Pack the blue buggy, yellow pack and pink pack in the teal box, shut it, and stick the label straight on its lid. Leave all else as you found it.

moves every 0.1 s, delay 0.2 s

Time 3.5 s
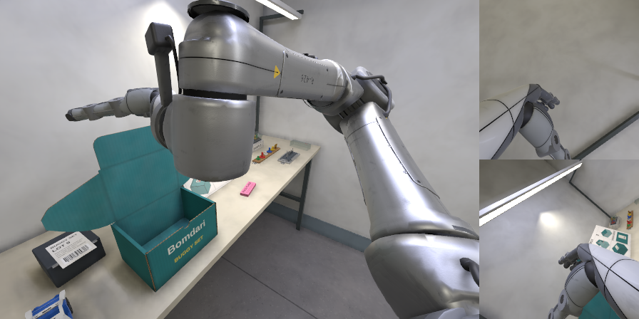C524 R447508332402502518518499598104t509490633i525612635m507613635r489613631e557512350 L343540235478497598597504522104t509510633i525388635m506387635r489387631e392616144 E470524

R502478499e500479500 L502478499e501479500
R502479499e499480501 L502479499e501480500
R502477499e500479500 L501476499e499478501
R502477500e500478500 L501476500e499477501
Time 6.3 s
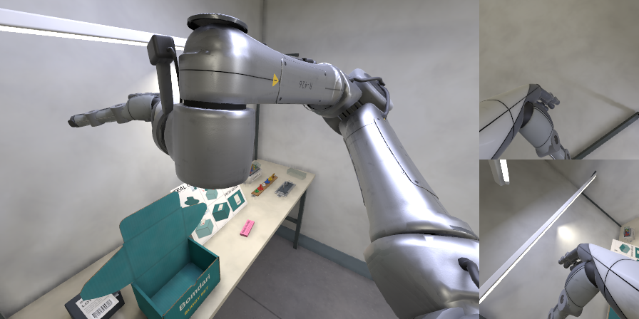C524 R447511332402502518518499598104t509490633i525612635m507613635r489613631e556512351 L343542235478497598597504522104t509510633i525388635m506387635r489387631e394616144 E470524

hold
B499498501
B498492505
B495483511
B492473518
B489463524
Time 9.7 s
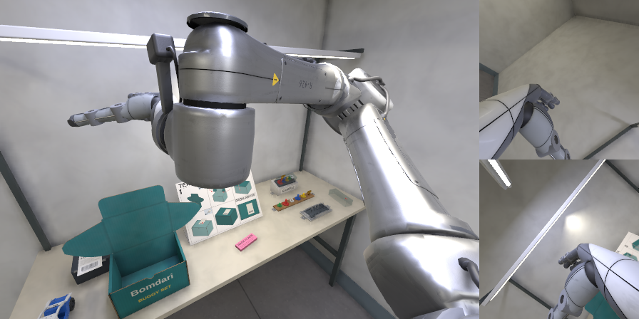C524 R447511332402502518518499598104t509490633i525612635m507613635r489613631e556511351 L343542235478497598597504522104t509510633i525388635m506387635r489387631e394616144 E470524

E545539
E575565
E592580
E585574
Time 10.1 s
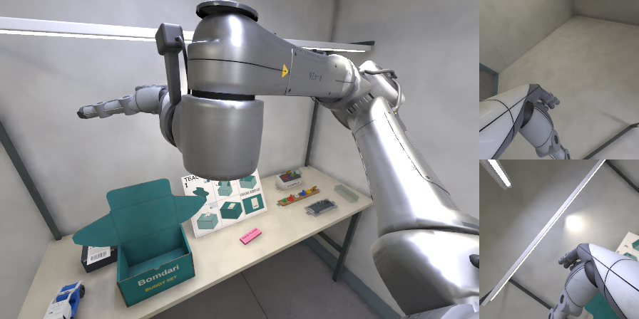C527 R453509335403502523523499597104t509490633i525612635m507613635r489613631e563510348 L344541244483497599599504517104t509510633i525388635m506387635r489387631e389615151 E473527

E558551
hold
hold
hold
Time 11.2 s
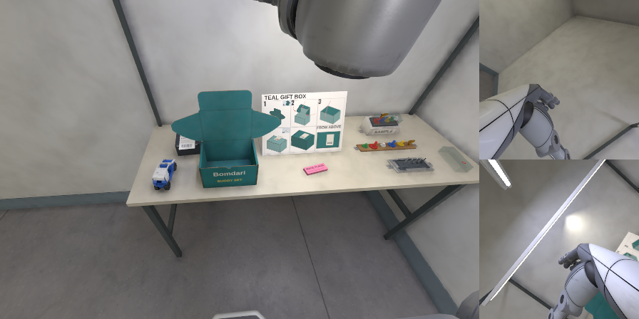C546 R497502348418502558558499582104t509490633i525612635m507613635r489613631e604503318 L362534305522497598598504478104t509510633i525388635m506387635r489387631e368608201 E495546

L498491489506504491500
L496489485509505487500
L494486480512507483500e510512502
L497483478514510481500e511513502
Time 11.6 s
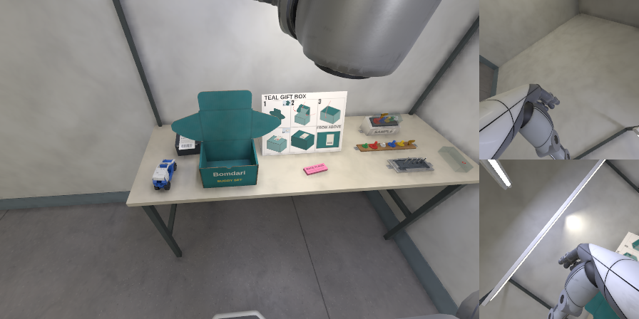C546 R497502348418502558558499582104t509490633i525612635m507613635r489613631e604503318 L361532302525490596597497475104t509510633i525388635m506387635r489387631e369610202 E495546

L517482492513518484500e504508507
L541483510511526489500e496502514
L556482518510532491500e491497518
L559479515509535489500e489495519
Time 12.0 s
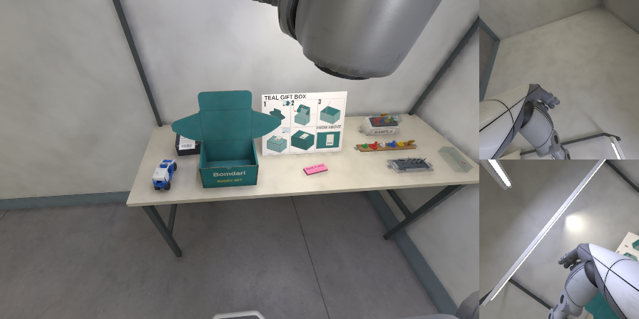C546 R497502348418502558558499582104t509490633i525612635m507613635r489613631e604504319 L362525296534468588589480459104t509510633i525388635m506387635r489387631e373614203 E495546

L556475509509537486500e488493521
L549473504509538482500e488493522
L540472501508538477500e488493524
L529472503505537473500e488492525
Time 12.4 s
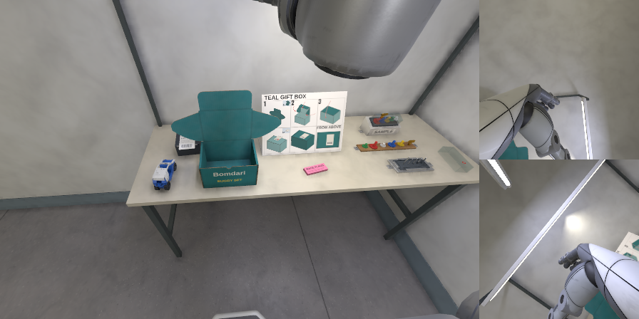C546 R497503349419502558558499582104t509490633i525612635m507613635r489613631e604503318 L385516301562449559556475421104t509510633i525388635m506387635r489387631e368611210 E495546

L517472508501536470500e488491526
L505475517497534467500e489490526
L494482528492530465500e490489525
L487491542486527462500e490488523
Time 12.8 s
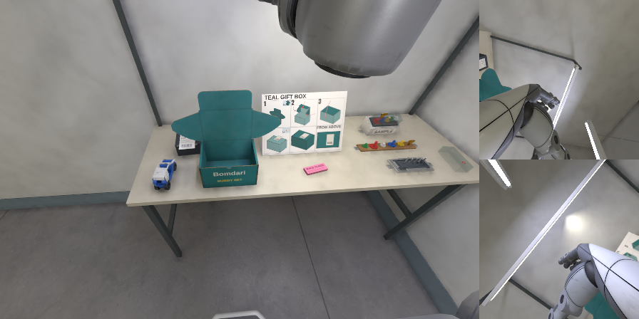C546 R497502348419502558558499582104t509490633i525612635m507613635r489613631e604503318 L397503301559422522498472404104t509510633i525388635m506387635r489387631e363607219 E495546

L484504556481524462500e490487522
L485519570475521463500e490486521
L489537580469518465500e490484520
L496555583463515468500e490483517
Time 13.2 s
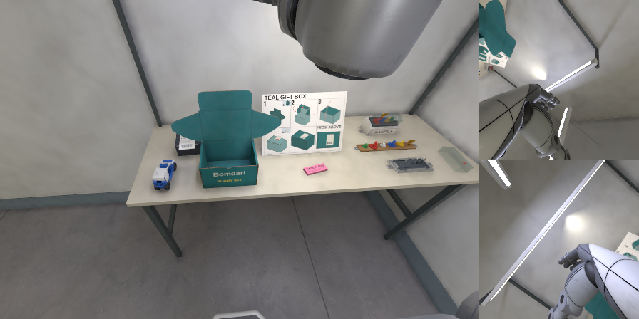C546 R497503348419502558558499581104t509490633i525612635m507613635r489613631e603503318 L390498317521404520446472420104t509510633i525388635m506387635r489387631e359603228 E495546

L506575582459513472500e488479515
L521592573456511483500e482466509
L531611556454509496500e476451501
L527624534453507504500e475441497
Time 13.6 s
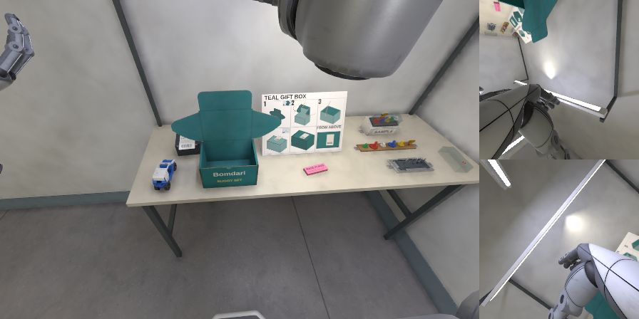C546 R497503348419502558558499581104t509490633i525612635m507613635r489613631e603503318 L386520352489422561418473450104t509510633i525388635m506387635r489387631e356598236 E495546

L513631512453504506500e477437495
L497625494453501503500e482440498
L485600492454493489500e490464505
L487568499456484473500e499493518
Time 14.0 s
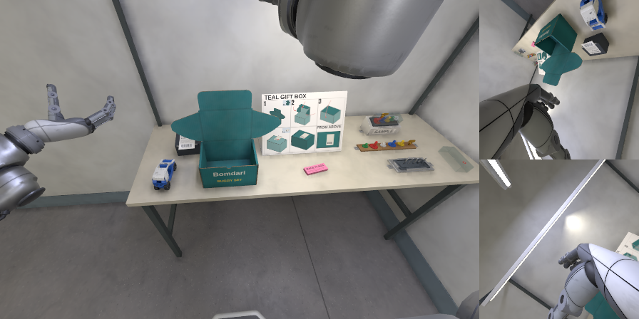C546 R497502348419502558558499581104t509490633i525612635m507613635r489613631e603503318 L396570371496472596414453482104t509510633i525388635m506387635r489387631e348580236 E495546

L499544505459479464500e505513526
L512532504462481464500e509522528
L521524499466485468500e510522526
L526517494470489472500e510520524
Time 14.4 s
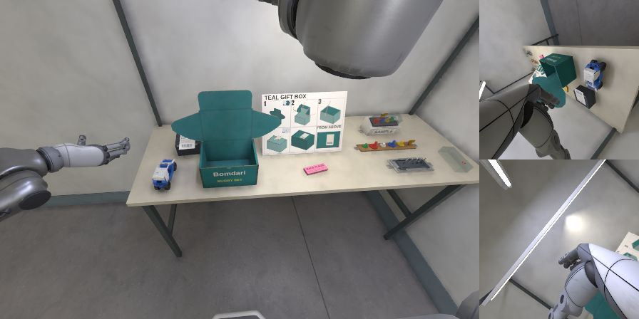C546 R497502348419502558558499582104t509490633i525612635m507613635r489613631e604503318 L391605370482534592404474490104t509510633i525388635m506387635r489387631e347576240 E495546

L527511492474491476500e510517522
L526507492477494480500e509514520
L523504493481496484500e508511517
L519501494486497488500e507509513
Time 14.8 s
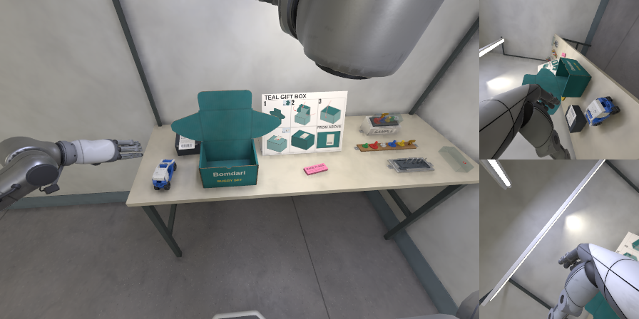C546 R497502348419502558558499582104t509490633i525612635m507613635r489613631e603503318 L400615368490575565403508477104t509510633i525388635m506387635r489387631e351584249 E495546

L513500495491498492500e505506509
L507499496495499496500e503504506
L503499497498500499500
hold
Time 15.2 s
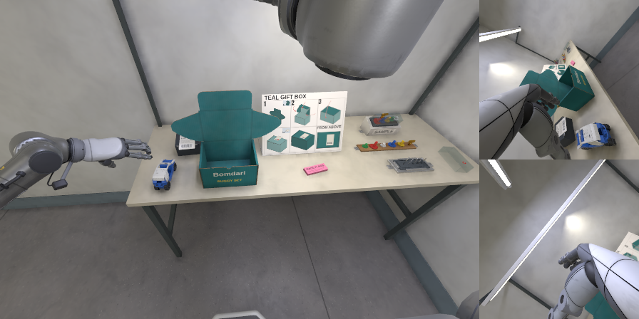C546 R497503348418502558558499582104t509490633i525612635m507613635r489613631e603503318 L408618365503588547407519469104t509510633i525388635m506387635r489387631e353588254 E495546

hold
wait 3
L502498498
hold
hold
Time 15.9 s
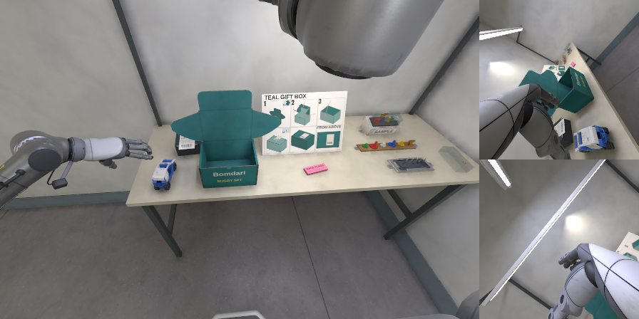C546 R497502348418502558558499582104t509490633i525612635m507613635r489613631e603503318 L409617364504589546407520469104t509510633i525388635m506387635r489387631e354588254 E495546

hold
hold
R500503498498499500500
R496509496495496500500
R491517493491492500500
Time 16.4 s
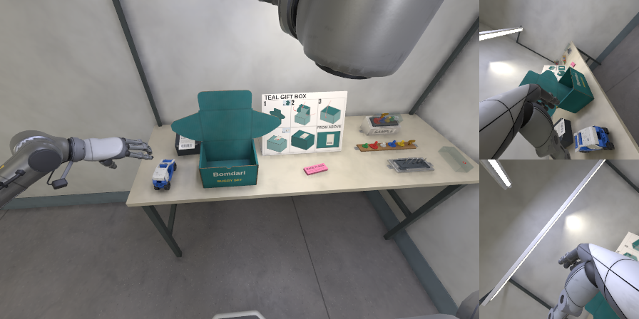C546 R497502348418502558558499582104t509490633i525612635m507613635r489613631e603503318 L409617364504589546407520469104t509510633i525388635m506387635r489387631e354588254 E495546

R486524490487489501500
R482531485483485502500
R479535478479482504500e505521507
R478536469474479506500e507524506
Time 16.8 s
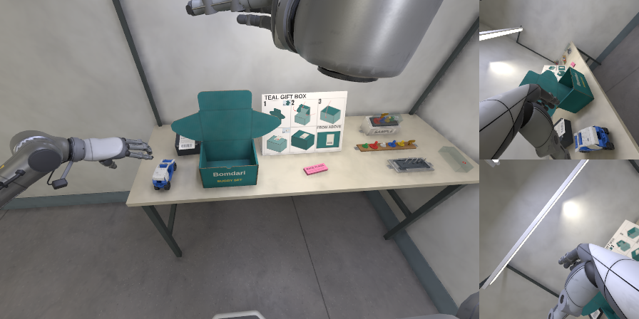C546 R491511345412509547548512587104t509490633i525612635m507613635r489613631e603506320 L409617364504589546407520469104t509510633i525388635m506387635r489387631e354588254 E495546

R477533461469477509500e508529507
R478526453465475513500e509535507
R480516448461474518500e509538505
R484502446457475522500e510545506
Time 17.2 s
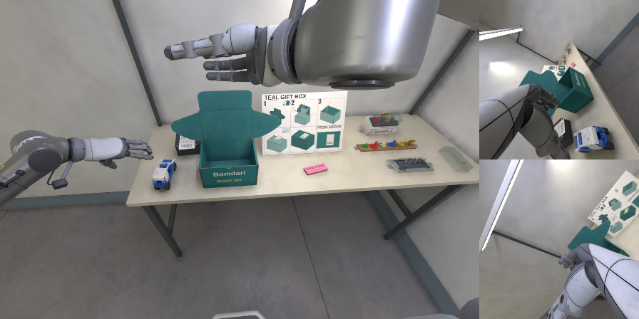C546 R481525331402511515519550585104t509490633i525612635m506613635r489613631e605516323 L409617364504589546407520469104t509510633i525388635m506387635r489387631e354588254 E495546

R490486450453476527500e510548503
R497469460450479531500e511552502
R506455477447483535500e511554499
R516447499444488538500e508558497
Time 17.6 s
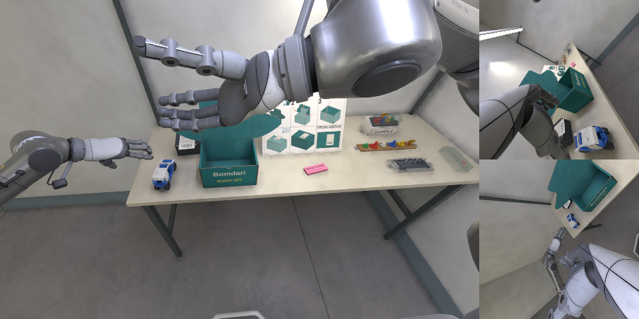C546 R474523309404477486473588538104t509490633i525612635m506613635r489613631e607531325 L409617364504589546407520469104t509510633i525388635m506387635r489387631e354588254 E495546

R527445525441493540500e508563494
R537452551440498541500e506566492
R547466575439503542500e505566488
R556488593439507541500e504565484
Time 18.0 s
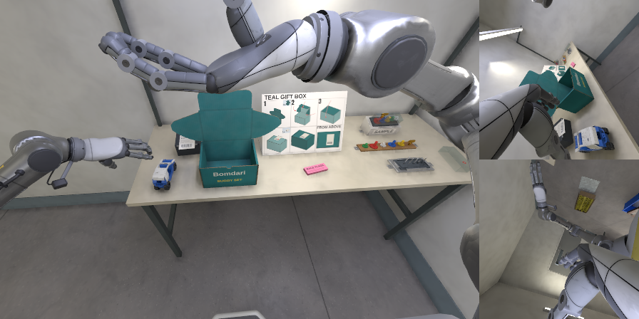C546 R483500314431429515429563467104t509490633i525612635m506613635r489613631e612549323 L409617364504589546407520469104t509510633i525388635m506387635r489387631e354588254 E495546

R563517607439513538500e502563481
R570544608440517537500e503560477
R572571602440521534500e502554476
R572593587442523530500e502547474
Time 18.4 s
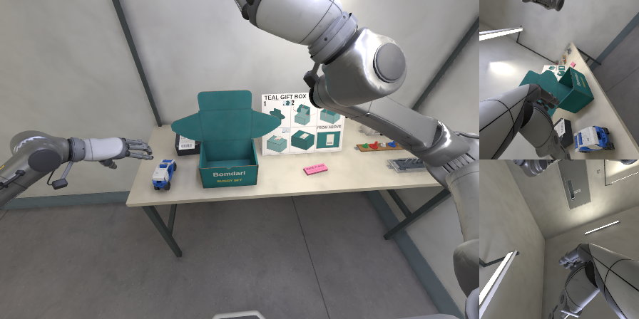C546 R507499355474445579412480458104t509490633i525612635m506613635r489613631e615571317 L409617364504589546407520469104t509510633i525388635m506387635r489387631e353588254 E495546

R569611567445524525500e503543472
R565620546448525521500e503538472
R559621525451524517500e502533473
R552616506455523513500e501528475
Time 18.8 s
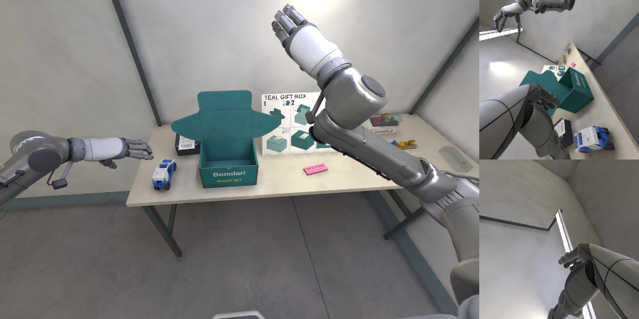C546 R537541389512517598426436520104t509490633i525612635m506613635r489613631e618590305 L409617364504589546407520469104t509510633i525388635m506387635r489387631e353588254 E495546

R545607491459521510500e501524477
R537594481464518507500e500520480
R530579475469515504500e500516483
R524563474474513503500
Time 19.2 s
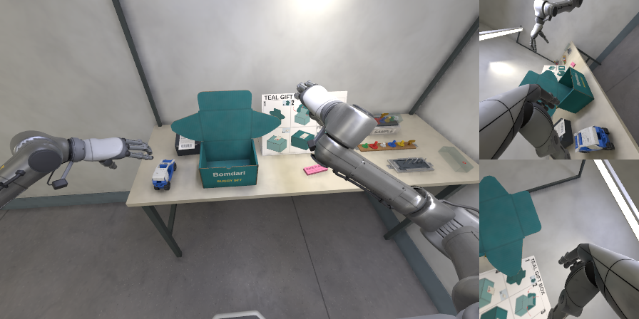C546 R558589390528572564451453574104t509490633i525612635m506613635r489613631e619602294 L409617364504589546407520469104t509510633i525388635m506387635r489387631e353588254 E495546

R518547477480510502500
R513532482485507501500
R507517488491504500500
R503506494
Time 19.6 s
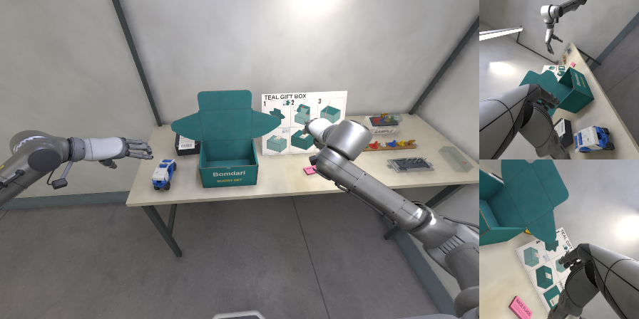C546 R567614379532589532466479592104t509490633i525612635m506613635r489613631e620608287 L409617364504589546407520469104t509510633i525388635m506387635r489387631e353588254 E495546

hold
hold
hold
hold
hold
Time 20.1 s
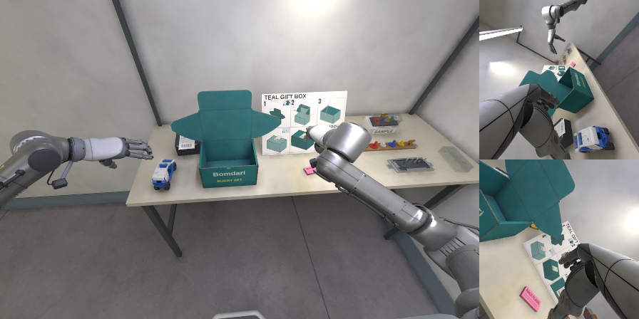C546 R568617377533591526468484594104t509490633i525612635m506613635r489613631e620609286 L409617364504589546407520469104t509510633i525388635m506387635r489387631e353588254 E495546

R501498499
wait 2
R501499498
hold
R501500499t500501500i500498500m500498500r500498500
R503504503i500499500m500499500r500496500
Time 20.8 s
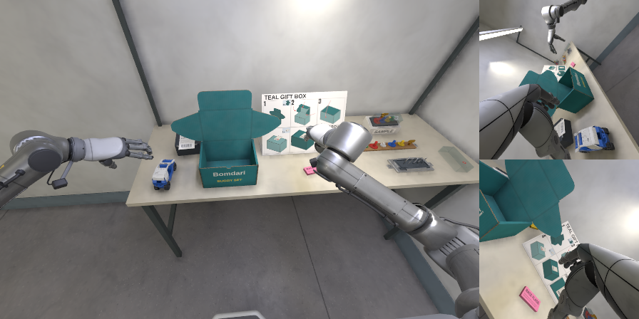C546 R568617377533591526468484593104t509490633i525612635m506613635r489613631e620608286 L409617364504589546407520469104t509510633i525388635m506387635r489387631e353588254 E495546

R506510508499500499500t500511503i500494502m500496501
R510520516499501497500t500503500i500498500m500499500r500499500
R514528524499501496500t500504501i500497501
R517534530499502495500t500508501i500495501m500498500
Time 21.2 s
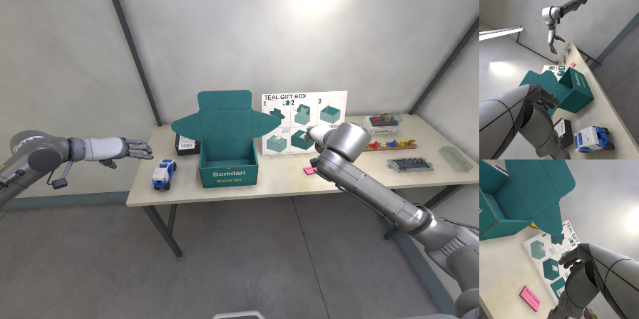C546 R569619378534591526468485594101t509493634i525610635m506611636r489610631e620608286 L409617364504589546407520469104t509510633i525388635m506387635r489387631e353588254 E495546

R518536533498502494500t500517502i500493501m500495500r500499500
R518538533498502493500t500514501
R518539531499501492500t499507500i500500499m500498500
R517541526499501493500t498484497i501515496m500503500
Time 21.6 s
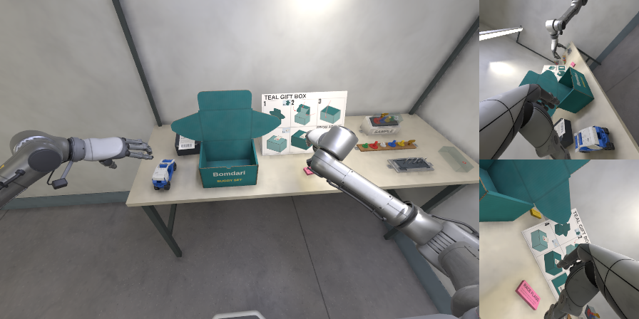C546 R576632390541589522470490595082t511505636i524599638m506608636r489610631e617610288 L409617364503589546407520469104t509510633i525388635m506387635r489387631e353588254 E495546

R515538519499501495500
R511530511500501497500t498486498
R507520505501500498500i500506498
R503510501
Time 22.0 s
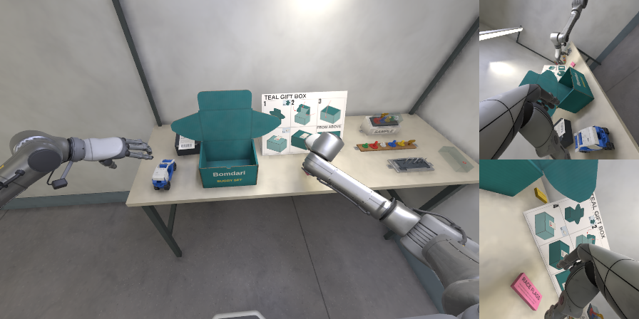C546 R583648401549585518471496596091t510499634i525603638m506608636r489609631e611612293 L409617364503589546407520469104t509510633i525388635m506387635r489387631e353588254 E495546

hold
R501500498500500500500
hold
Ri500506498
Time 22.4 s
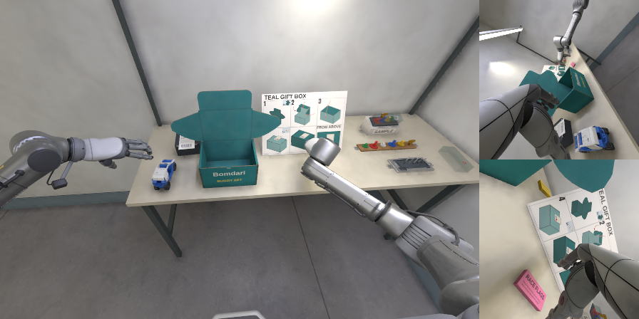C546 R585654403551584519471496596097t509493634i524604637m506609635r489609631e609613292 L409617364503589546407520469104t509510633i525388635m506387635r489387631e353588254 E495546

R500499499i499506498m500493500r500499500
Rt500499500i497507498m499469493r499480499
Rt500497500i494507498m499446470r499448483
Ri494506498m500452454r500441456
Rm501475460r501462444
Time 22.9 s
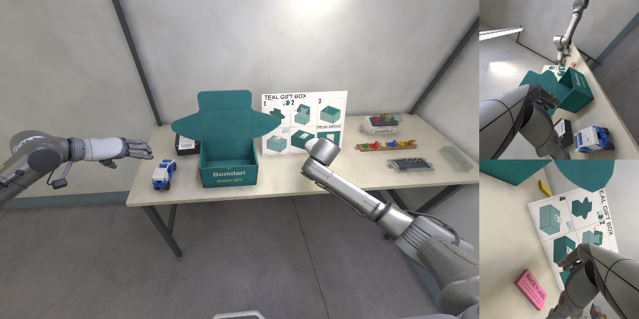C546 R585654402551584519471496596092t509493634i523607637m506595634r488602631e609613292 L409617364504589546407520469104t509510633i525388635m506387635r489387631e353588254 E495546

Rt500499500i498502499m501493480r502488462
Rt500499500m501498492r501499485
Rm500500494r500500496
Rm500500496
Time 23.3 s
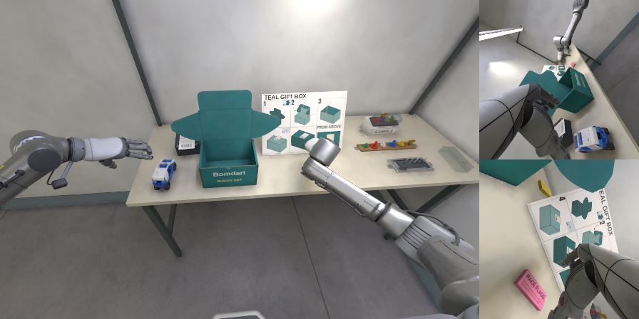C546 R585654402551584519471496596073t509490633i517612634m506547586r489543575e609613292 L409617364504589546407520469104t509510633i525388635m506387635r489387631e353588254 E495546

Rt500502500i499494501
R502504500t501505501i500490502
R503509500t501506501i500492501
R506518501t501506500i500495500
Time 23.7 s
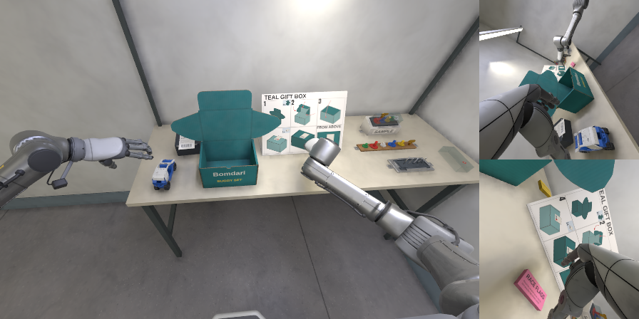C546 R585654402551584519471496596072t509491633i516610635m507547580r489543571e609613292 L409617364504589546407520469104t509510633i525388635m506387635r489387631e353588254 E495546

R507524502i500496500
R508526502t501503500i500496500e494504500
R507525502t501505500i500496500e494504500
R507521502501500500500t501505500i500496500e493504500
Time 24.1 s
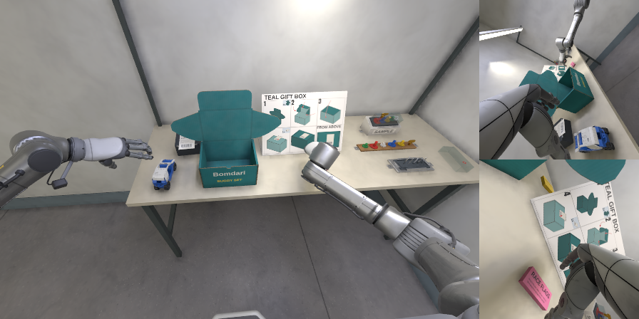C546 R587660403551584518471496596059t510498634i516601636m507547580r489543571e608615292 L409617364504589546407520469104t509510633i525388635m506387635r489387631e353588254 E495546

R505518501t501505500i500496500e493505500
R504513500t501505500i500496500
R503510499t501505500i500496500
R502505499t501505500i500496500
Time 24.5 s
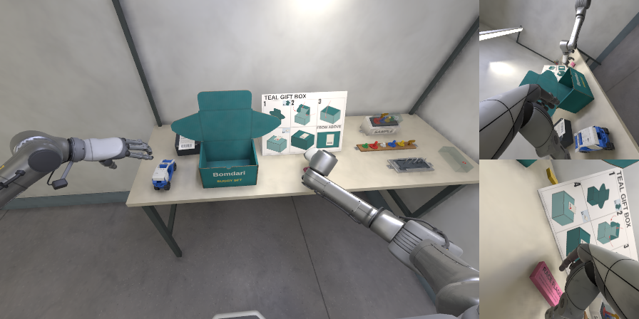C546 R589670404551584519471496596051t511504634i516595636m507547580r489543571e606617291 L409617364503589546407520469104t509510633i525388635m506387635r489387631e353588254 E495546

Rt501505500i500496500
Rt501504500i500496500
Rt501504500i500496500
Rt501503500i500495500
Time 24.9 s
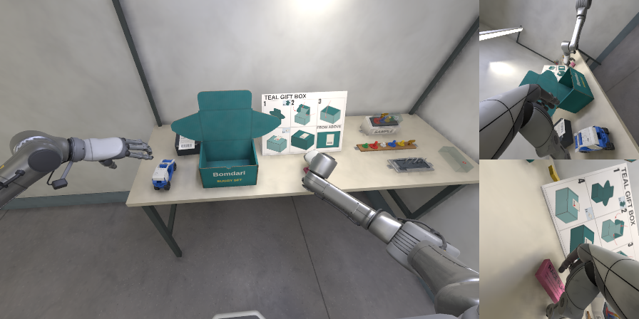C546 R590673405551584519471496596042t512510634i516590636m507547580r489543571e605617291 L409617364504589546407520469104t509510633i525388635m506387635r489387631e353588254 E495546

Rt501503500i500495500
Ri500495500
Ri500495500
Rt501502501i500494500
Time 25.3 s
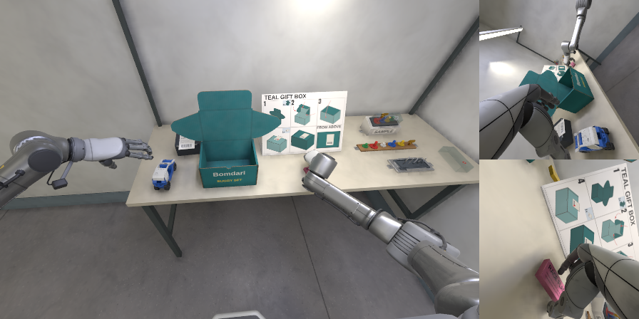C546 R590673405551584519471496596035t513514634i516584636m507547580r489543571e605617291 L409617364504589546407520469104t509510633i525388635m506387635r489387631e353588254 E495546

Rt501503501i500494500
Rt501504500i500494500
Rt501504500i500494500
Rt501505500i500494500
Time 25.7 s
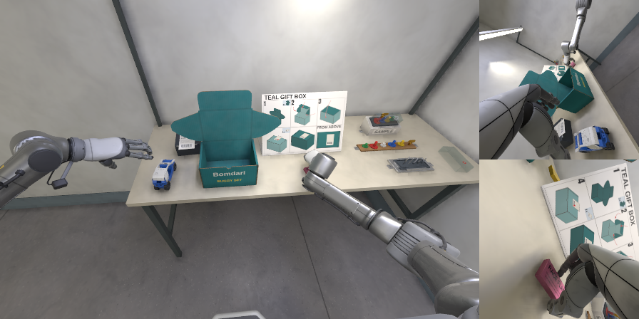C546 R590673405551584519471496596029t513517634i517578636m507547580r489543571e605617291 L409617364504589546407520469104t509510633i525388635m506387635r489387631e353588254 E495546

Rt501505500i500497500
Rt501508499i501491498m500500499
Rt501516497i502483495m500500497r500500497
Rt502523494i503476491m500500496
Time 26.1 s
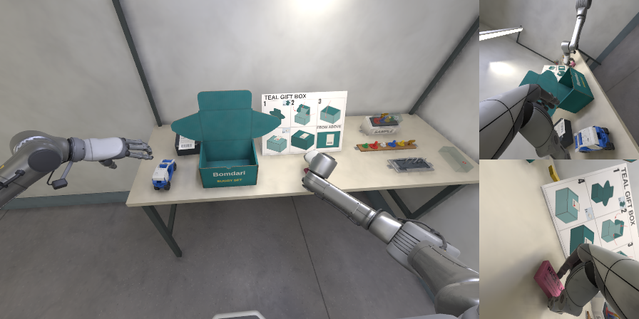C546 R590673405551584519471496596023t514521635i517574636m507547580r489543571e605617291 L409617364504589546407520469104t509510633i525388635m506387635r489387631e353588254 E495546

Rt502523494i503477492r500500497
R500498499t502525494i504476492m500500497r500500497
R500492499t502525494i504477493m500500497r500500497
R499484499t502525494m500500497r500501497
